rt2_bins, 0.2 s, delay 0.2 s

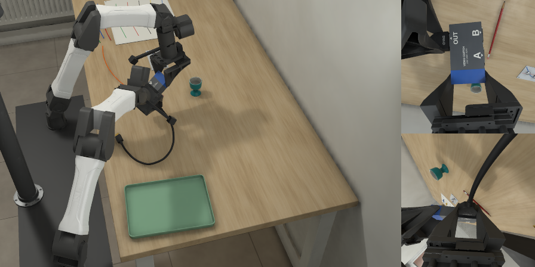R 408 253 904, 29 70 -66, -75 -26 -61, 38. L 447 330 948, 10 -1 -100, -32 95 -4, 65. Camera 203 -1055 2068, 19 68 -70, 96 -27 0

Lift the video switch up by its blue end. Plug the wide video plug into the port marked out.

0 125 127 130 124 129 126 159 126 127 129 128 130 127 69
